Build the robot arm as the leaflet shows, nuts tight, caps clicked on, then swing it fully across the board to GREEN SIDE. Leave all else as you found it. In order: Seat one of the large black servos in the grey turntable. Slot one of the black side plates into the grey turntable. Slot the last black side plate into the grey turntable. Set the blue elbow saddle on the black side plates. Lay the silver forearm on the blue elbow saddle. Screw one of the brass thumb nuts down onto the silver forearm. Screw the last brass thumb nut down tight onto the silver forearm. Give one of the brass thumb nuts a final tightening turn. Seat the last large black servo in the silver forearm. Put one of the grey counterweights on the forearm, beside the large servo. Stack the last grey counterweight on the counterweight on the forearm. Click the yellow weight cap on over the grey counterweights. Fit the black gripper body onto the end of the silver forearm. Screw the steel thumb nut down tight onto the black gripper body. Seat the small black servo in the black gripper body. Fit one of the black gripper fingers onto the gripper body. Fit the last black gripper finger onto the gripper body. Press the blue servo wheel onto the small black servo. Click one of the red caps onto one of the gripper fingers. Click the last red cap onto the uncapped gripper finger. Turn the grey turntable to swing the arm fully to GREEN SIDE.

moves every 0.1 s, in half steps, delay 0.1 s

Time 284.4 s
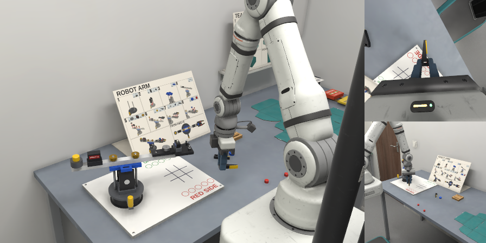C527 R538675516500600501514501401017e555532482

R418412523500488500500
R419412526500490500500
R423426523500492500500
R427452521499492502500
R446486516
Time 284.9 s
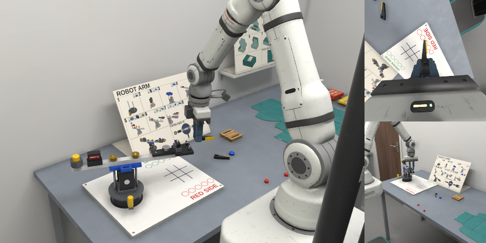C527 R516653522500600501524501403017e553526470

R473516510
R495524501502500501500
R501514498
hold
hold
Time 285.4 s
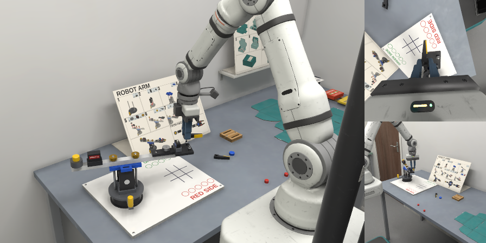C527 R509654524499600501526502403017e549528472

hold
hold
R502504501498498499500
R503508499497498498500
R501512498
R500514500
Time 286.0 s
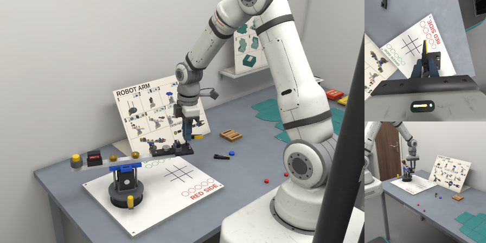C527 R509655524500600500527500404017e549529473

R500518500
R500522500
R500522500
R500520500
hold
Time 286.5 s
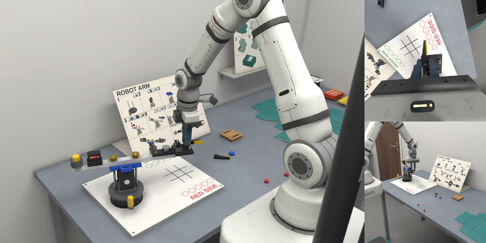C527 R509660524500600500527500404017e546531475

R501502498
hold
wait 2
R500500500500498500515
hold
R500500500500500500500
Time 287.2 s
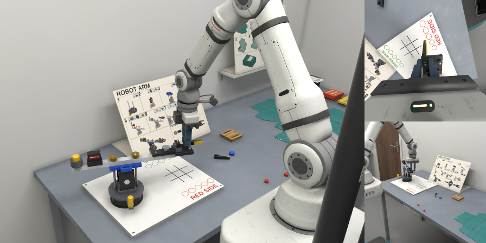C527 R509660524500600500527500404017e546531476

hold
hold
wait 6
R500498500
R500486500
R500468500
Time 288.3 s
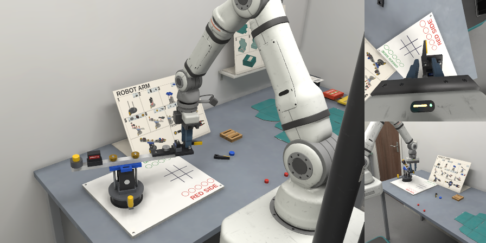C527 R509660524500600500527500404032e546531476

R506442506500502500500
R513420517500508500500
R526440539500514500500
R541498567500518500500
R554550584498522499500
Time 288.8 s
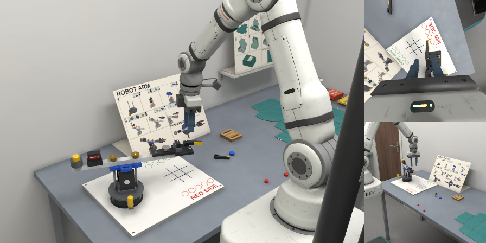C527 R512646528499600501522501402032e553527471

R555574587500524500500
R553578583502524501500
R554580581500526500500
R554582584501526498500
R553582583503526499500
